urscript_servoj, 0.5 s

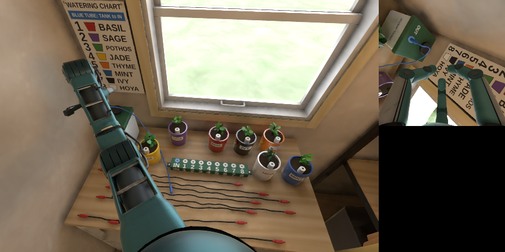R joints -39 60 66 3 -111 24, 630 417 374, 74 32 -59, 60 7 80, 27, tips 0 -22 152, 19 11 153, -19 11 152. Torso joints 705. Base. Head 6 48. Camera 108 9 838, 66 7 -75, 11 -99 0
servoj([-0.6882, 1.0514, 1.1502, 0.0449, -1.9296, 0.4184])
rq_move(208)
set_thumb([0.000, -0.022, 0.152])
set_index([0.019, 0.011, 0.153])
set_middle([-0.019, 0.011, 0.152])
set_torso([0.705])
set_base([0.000, 0.000, 0.0000])
set_head([0.1127, 0.8452])

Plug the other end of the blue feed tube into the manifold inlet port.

servoj([-0.6291, 0.9781, 1.2701, 0.2059, -1.8789, 0.9876])
rq_move(207)
set_index([0.020, 0.011, 0.153])
